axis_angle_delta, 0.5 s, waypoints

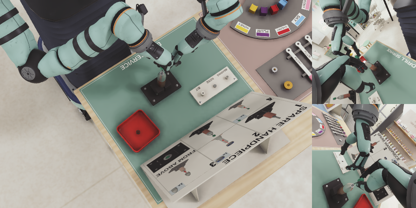R 493 45 173, 6 4 -100, 92 38 7, 2, tips 12 29 104, 13 48 105, 6 38 53. L 495 121 156, 0 0 -100, -3 100 0, 40, tips 13 -13 104, 20 -65 105, 5 -66 105. Base. Camera 835 -232 1234, -24 18 -95, 58 82 1

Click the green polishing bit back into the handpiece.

right position: 0.1 0.0 -0.1; rotation: 0.91 -0.40 -0.08 0.4; gripper: 0.0; thumb: 0.1 0.8 -0.2; index: 0.1 -0.9 -0.3
left position: 0.0 2.7 -0.3; rotation: 0.00 0.00 1.00 21.7; thumb: 0.0 0.0 0.0; index: 0.0 0.0 0.0; middle: 0.1 0.1 0.0
base: 0.0 0.0 0.0
